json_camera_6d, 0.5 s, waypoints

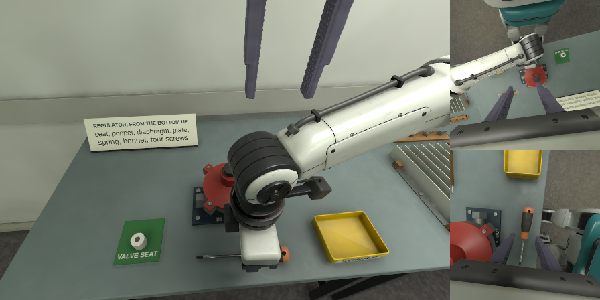R 51 197 399, 5 69 72, 2 72 -69, 57. L 71 -83 258, 0 70 72, -100 0 0, 64. Base. Head 0 46. Camera 489, 0 -70 -72
{"right": {"position": [0.051, 0.197, 0.399], "rotation": [0.999, -0.048, -0.020, 0.021, 0.720, -0.693], "gripper": 0.057}, "left": {"position": [0.071, -0.083, 0.258], "rotation": [0.000, 0.716, -0.699, -1.000, 0.001, 0.001], "gripper": 0.064}, "base": [0.000, 0.000, 0.000], "head": [0.000, 0.801]}

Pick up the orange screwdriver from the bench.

{"right": {"position": [0.051, 0.227, 0.430], "rotation": [0.999, -0.048, -0.020, 0.021, 0.721, -0.693], "gripper": 0.057}, "left": {"position": [0.071, -0.083, 0.258], "rotation": [0.000, 0.715, -0.699, -1.000, 0.001, 0.001], "gripper": 0.064}, "base": [0.000, 0.000, 0.000], "head": [-0.003, 0.800]}
